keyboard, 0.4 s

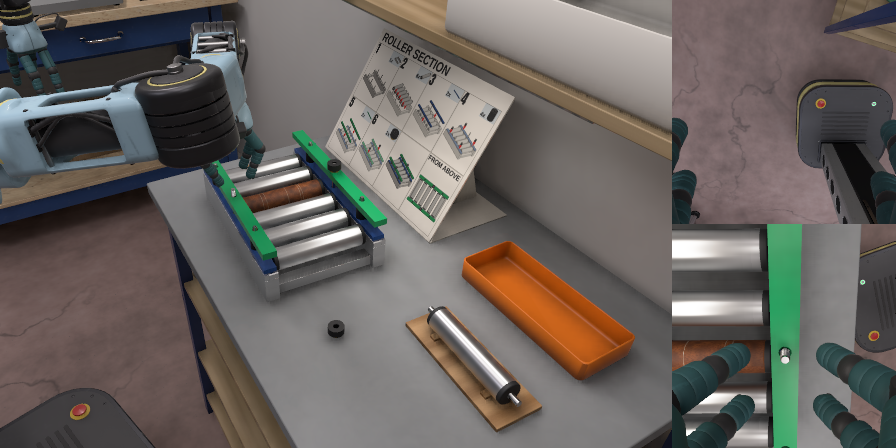R -180 525 873, 0 100 0, -90 0 -44, 39, tips 19 -28 131, 19 27 131, -19 27 131, -19 -27 131. L -618 489 1150, 0 100 0, 71 0 -70, 112, tips 19 66 131, 19 -66 131, -19 -66 131, -19 66 131. Base. Camera 1482, 0 59 81, 100 0 0

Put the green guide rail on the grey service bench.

R> a1 f14 w1
